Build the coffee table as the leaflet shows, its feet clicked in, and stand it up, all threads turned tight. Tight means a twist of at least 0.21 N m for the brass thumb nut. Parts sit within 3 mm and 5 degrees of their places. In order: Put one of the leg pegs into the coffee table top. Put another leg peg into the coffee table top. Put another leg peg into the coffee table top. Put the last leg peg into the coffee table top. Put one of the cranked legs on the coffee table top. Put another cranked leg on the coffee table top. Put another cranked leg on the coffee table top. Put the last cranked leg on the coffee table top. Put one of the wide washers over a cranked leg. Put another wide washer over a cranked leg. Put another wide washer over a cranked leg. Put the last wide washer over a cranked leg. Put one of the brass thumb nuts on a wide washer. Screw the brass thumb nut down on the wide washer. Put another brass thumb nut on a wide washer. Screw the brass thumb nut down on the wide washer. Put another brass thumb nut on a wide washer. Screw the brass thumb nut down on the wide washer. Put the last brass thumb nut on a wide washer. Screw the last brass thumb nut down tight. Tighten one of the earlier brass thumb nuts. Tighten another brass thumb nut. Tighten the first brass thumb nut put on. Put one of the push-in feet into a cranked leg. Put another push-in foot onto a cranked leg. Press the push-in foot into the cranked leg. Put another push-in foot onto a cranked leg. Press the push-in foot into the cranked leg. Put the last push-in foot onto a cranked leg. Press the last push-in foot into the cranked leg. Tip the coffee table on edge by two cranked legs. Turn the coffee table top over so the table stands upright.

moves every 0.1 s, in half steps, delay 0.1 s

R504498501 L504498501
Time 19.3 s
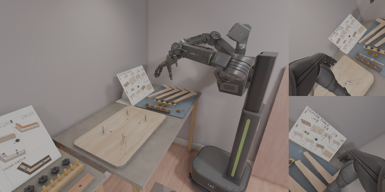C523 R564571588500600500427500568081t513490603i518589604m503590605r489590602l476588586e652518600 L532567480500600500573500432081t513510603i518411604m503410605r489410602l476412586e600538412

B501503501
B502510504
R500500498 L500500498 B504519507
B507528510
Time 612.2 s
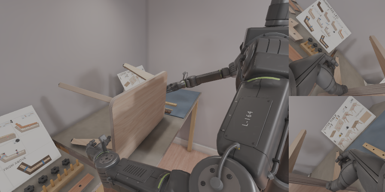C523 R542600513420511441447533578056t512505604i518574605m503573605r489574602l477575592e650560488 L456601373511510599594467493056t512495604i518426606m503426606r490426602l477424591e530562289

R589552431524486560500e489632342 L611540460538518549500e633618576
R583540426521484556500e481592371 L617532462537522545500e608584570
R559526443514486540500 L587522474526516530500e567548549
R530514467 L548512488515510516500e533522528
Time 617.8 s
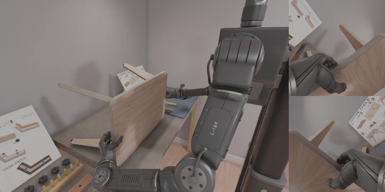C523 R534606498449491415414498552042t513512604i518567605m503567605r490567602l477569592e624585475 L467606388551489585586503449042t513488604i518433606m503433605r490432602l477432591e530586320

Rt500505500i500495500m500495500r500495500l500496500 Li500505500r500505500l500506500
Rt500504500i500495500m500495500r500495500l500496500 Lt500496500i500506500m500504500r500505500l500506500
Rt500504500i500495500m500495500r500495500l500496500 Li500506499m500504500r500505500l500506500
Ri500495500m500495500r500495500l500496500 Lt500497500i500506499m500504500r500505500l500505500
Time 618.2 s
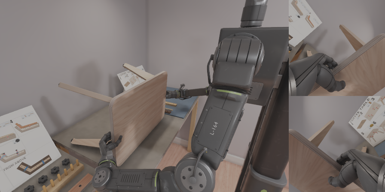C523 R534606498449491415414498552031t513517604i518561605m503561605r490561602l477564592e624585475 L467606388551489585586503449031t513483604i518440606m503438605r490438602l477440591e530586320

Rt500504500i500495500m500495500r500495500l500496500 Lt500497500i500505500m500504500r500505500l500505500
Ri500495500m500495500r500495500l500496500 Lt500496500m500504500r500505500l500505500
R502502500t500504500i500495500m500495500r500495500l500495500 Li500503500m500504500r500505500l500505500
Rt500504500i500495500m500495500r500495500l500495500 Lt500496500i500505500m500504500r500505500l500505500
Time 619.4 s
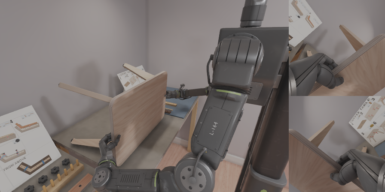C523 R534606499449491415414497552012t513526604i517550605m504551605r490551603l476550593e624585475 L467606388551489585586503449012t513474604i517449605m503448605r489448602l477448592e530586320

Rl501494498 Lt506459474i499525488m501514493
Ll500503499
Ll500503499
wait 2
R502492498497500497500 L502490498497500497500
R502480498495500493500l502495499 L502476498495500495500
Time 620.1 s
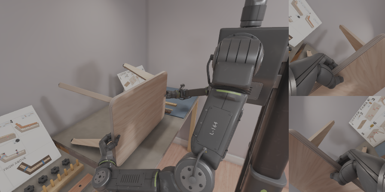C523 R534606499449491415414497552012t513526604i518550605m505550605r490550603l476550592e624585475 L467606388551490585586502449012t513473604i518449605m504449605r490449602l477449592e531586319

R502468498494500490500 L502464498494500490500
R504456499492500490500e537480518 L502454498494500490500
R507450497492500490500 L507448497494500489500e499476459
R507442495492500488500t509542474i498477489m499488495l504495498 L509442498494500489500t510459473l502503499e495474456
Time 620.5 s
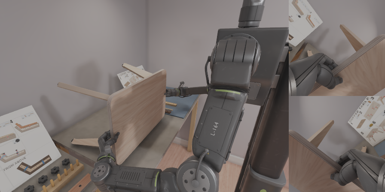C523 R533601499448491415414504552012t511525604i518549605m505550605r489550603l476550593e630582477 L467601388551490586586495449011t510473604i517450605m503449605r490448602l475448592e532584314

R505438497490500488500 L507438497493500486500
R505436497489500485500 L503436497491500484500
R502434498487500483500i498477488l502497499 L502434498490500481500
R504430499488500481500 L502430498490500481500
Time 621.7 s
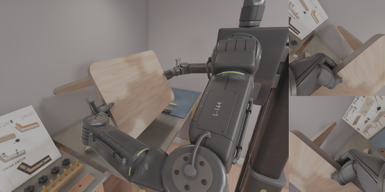C523 R530568501445491417425548545012t512526604i518550605m502550605r489550602l477550592e642557496 L463568391547492588575452455011t510473604i517448606m503448605r489449602l476449592e520559292

R466436523479500465500 L466436523481500465500e433436518
R464440525479500465500t507541474m502487493r501493497l500498499 L462440525479500465500t508460474m501514494l501503499e436454531
R459448528479502465500 L457446528481500465500e439472544
R457454528479502465500 L457452530481498465500
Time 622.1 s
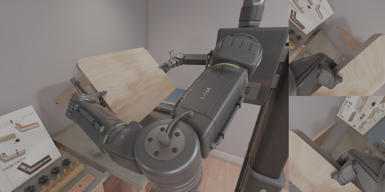C523 R522557507443493418439570537011t513527604i518552606m504551605r490550602l477549591e633546506 L455557396546492589561430463011t512472603i517447606m504448605r489449602l476450591e506546296

R457464528477504466500 L457462530481496465500
R459470528476504468500 L459470530483496466500
R462478526478506471500 L461478528484494468500
R464484523479506473500 L464484525486494468500
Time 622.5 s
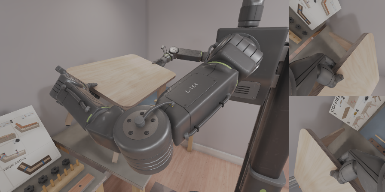C523 R514554512440494420454584528011t518531603i517556606m504552605r490548602l477547591e624545508 L447554401543494590547416472011t517469603i517443606m504447606r489451601l477452591e500545303

R467494520479508475500t501535476 L469492522490492471500t502464475i500532486r501504499
R471500518480508477500 L471498518491492474500
R476504515482508480500 L476506515493492476500
R481508512483506482500 L481508514493494476500
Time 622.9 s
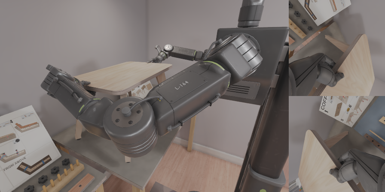C523 R507554516436495423470593520010t520532603i517557607m504553606r490547601l477547591e613544509 L440554405538495593532407482010t519467602i516442607m504446606r490452601l477452591e494545312

R486510509485506483500 L488512510491494476500
R490512506485506483500r500495498 L492512509491494477500
R494514501487506483500e461490500 L497514505492496480500
R498514500487504485500e465488501 L497512503494496482500e483490533
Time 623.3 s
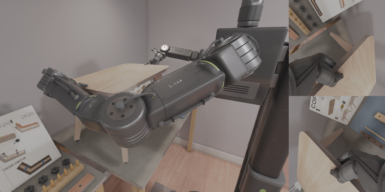C523 R504558519433497426482598512011t518533603i518557607m504554606r489550602l477547591e606544509 L436557408534496594519403489011t517467602i516442607m504445606r489449602l477452591e490545318

R500512498488502487500e467488499 L500514500494496482500e484486527
R500512498490502490500e469490500 L502510500495496485500e486484526
R500510498492502490500e474488498 L504512499495498487500e487488524
R503512497492502490500e476490499 L504512499496498489500e489488522
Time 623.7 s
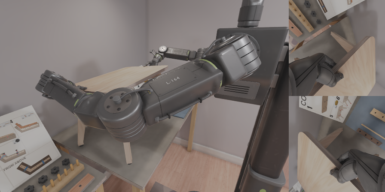C523 R502561520432498427490599507011t518532603i518557607m504554606r489550602l477548591e602542509 L435561409532497595510401494011t517467603i517442607m505445606r489448602l477451591e489544322

R503514497492502490500e478490499 L504512499496498489500e489490522
R503512497493502492500e478490499 L504510499496498489500e489490520
R503512497495502495500i498471486m500484493r501493498e482492500 L506510499e492494519
R505510497e486492499 L506510499i499530487m499517493r501509497e493498513
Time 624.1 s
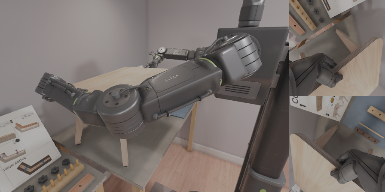C523 R502564520431499427495600503011t515531603i519555607m504554606r489552602l476551592e600541509 L435564409532498595505400497011t515468603i517444607m505445606r489447603l476448592e488542323

R505510495t505536475i498472487l502496499e490494500 L506508499
R505508495e487494501 L506506499
R505506495e487494501 L506504499
R505504497t507537475i498473488m499484494l501495499 L506504499
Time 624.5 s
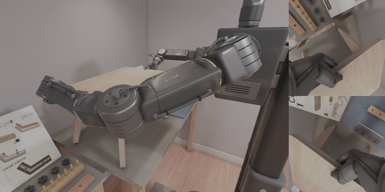C523 R502566520431499427496600503011t514530603i518554606m505554606r489553603l477552592e600540509 L435566409532498595504400497011t514469603i519445607m502445606r489446603l476447592e487543324

R505506497 L506504499t507463474i498528487m502516493r501509497l502505499
L506504499
L506504499
R503504497t507539473i497476489m502487494
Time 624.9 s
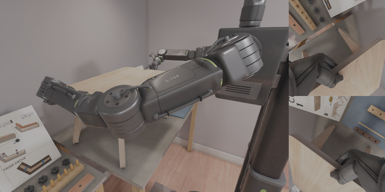C523 R502566520431499427495600503011t515529603i519553606m502552606r489552602l477551592e599540509 L435566409532498595504400496011t515470603i518446606m505446606r490447603l477448592e487543324

Lt507461473r500507497l500504499
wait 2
R502496498500500500500 L502494498502500498500
hold
Lt508461472i499526488m499514494r501506498
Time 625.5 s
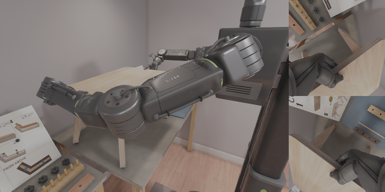C523 R502567520431499427495600503011t516528603i519553606m503552606r489551602l477550592e599540509 L435566409532497595505400496011t515470603i518446606m505446606r489447602l477448592e487543325

Rt508540472l500497499 L504496499
R502502498t505527487i498485495m500492497r501496499l500498500 L504502499496500499500t505474486i499517494m500509496r501504499l500502500
R503506497497502497500t501505499i499497500m500498500r500499500l500499500 L506506499t501495499i500503500m501502500r500501500l500501500
R503508497t500499500i500501500m500501500r500501500l500501500 L506508499495500497500t500501500i501499500m501500500r500499500l500499500
Rt500499500i500501500m500502500r500502500l500502500 Lt500501500i501499500m501499500l500498500
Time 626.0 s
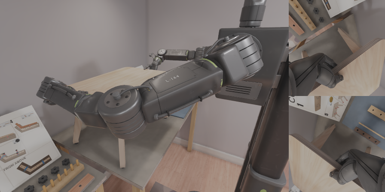C523 R502567520431499427495600503013t516527604i519553607m503552606r489552603l477551592e599540509 L435566409532498595505400496013t515471603i517445606m504445606r490446602l476448592e487543325

R503506497498500498500t500500499i500503499r500503500l500503500 L504508499t500501499i500498499m500498499r499498500l500497500
R502504498t500500499i500503500m500503500r500503500l500503500 Lt499501500i500497500m500497500r499497500l500497500
Rt499495499i500507499m500507499r500507500l500508500 Lt499506500i500494500m500493500r500493500l500493500
Rt497490500i499510499m500511499r500510500l499513500 Lt498513500i500490500m499489500r501489500l500489500
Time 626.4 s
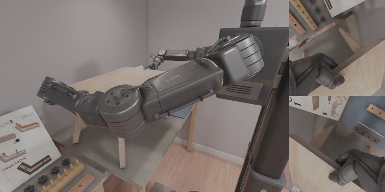C523 R503567520431499428496600502020t516523604i519555606m503555606r489554602l477553592e599541509 L435567409532499595504400498019t515475604i518443606m505444606r489444602l477445592e487543325

Rt496483500i499514499m500515499r500511500l499515500 Lt497520499i500487499m499486499r501485500l499485500
Rt497484501i499514500m500514500r500513500l500515500 Lt498517500i500488499m499487499r500486500l500485500
Rt499491500i499509500m500509500r500511500 Lt499509500m499493499r500492500
Rt500497500
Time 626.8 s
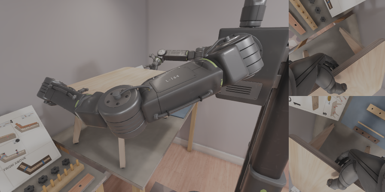C523 R503568520431499428497600502053t512506604i518572605m503572605r489569603l476573592e599541509 L435568409532499595503400498054t512495604i518428605m504427605r489427602l476426592e487543325

Rl500501500
Lt500499500
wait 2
L502498498
R502500498
R502498498
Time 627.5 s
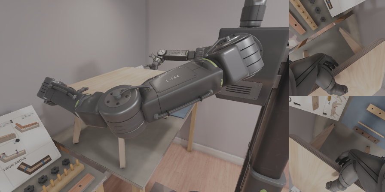C523 R503567520431499428497600502057t513505604i517574605m503574605r489574603l477575592e599541509 L435567409532499595503400498056t512495604i518426605m503426605r489426602l477424591e487543325

hold
hold
hold
R511500506 L499500487
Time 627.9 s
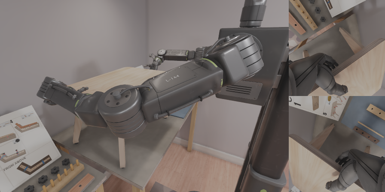C523 R503567520431499428497600502057t513505604i517574605m503574605r489574603l477575592e599540509 L435567409532499595504400498056t512495604i518426605m503426605r489426602l477424591e487543325

R531502527 L490502461e498484489
R551504546500502500500e517482508 L486504433500498500500e501480476
R569504550500504500500e535480510 L488504415500496500500e509480459
R579502540500510500500 L503502411500490500500
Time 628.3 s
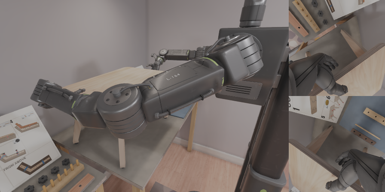C523 R508568525431499428497600502057t513505604i517574605m503574605r489574603l477575592e600540510 L433567402531499595503400498056t512495604i518426605m503426605r489426602l477424591e488542323

R587502513500518500500 L530502417500482500500
R591502487500524500500 L555500426500476500500
R595500469500528500500 L572500432500472500500
R594500463500528500500 L577500435500472500500
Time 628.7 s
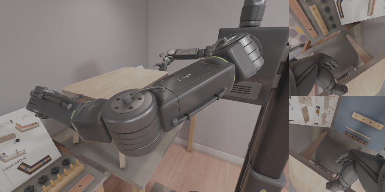C523 R522568527423499436497600503057t513505604i517574605m503574605r489574603l477575592e616537511 L438568388521499598504400498056t512495604i518426605m503426605r489426602l477424591e494539308

R592500461500528500500 L577502437500472500500
R579500466500526500500 L567502445500474498500
R552502476 L544502465
hold
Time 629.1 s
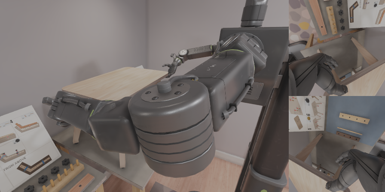C523 R536568522413499450497600503057t513505604i517574605m503574605r489574603l477575592e639528508 L450568378504499600504400499056t512495604i518426605m503426605r489426602l477424591e506529290

hold
hold
hold
hold
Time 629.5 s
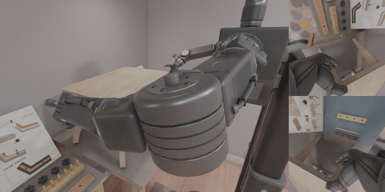C523 R538568521413499451498600503057t513505604i517574605m503574605r489574603l477575592e642526507 L450568377502499600503400499056t512495604i518426605m503426605r489426602l477424591e508526287

hold
R504500499 L503500497
R504500499 L503500497
R502500498
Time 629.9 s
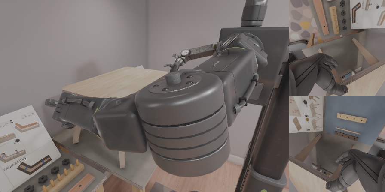C523 R538568521413499451498600503057t513505604i517574605m503574605r489574603l477575592e642526507 L451568377502499600503400499056t512495604i518426605m503426605r489426602l477424591e509526287

hold
hold
hold
hold
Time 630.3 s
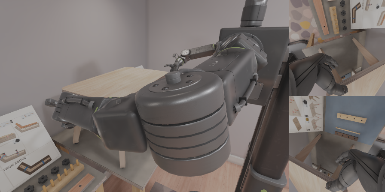C523 R538568521413499451498600503057t513505604i517574605m503574605r489574603l477575592e642525507 L451567377502499600503400499056t512495604i518426605m503426605r489426602l477424591e509525287

hold
hold
hold
hold
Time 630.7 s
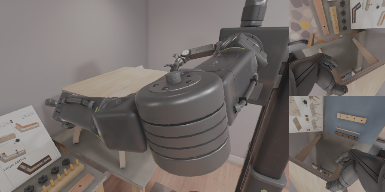C523 R538568521413499451498600503057t513505604i517574605m503574605r489574603l477575592e642525507 L451567377502499600503400499056t512495604i518426605m503426605r489426602l477424591e509525287

done
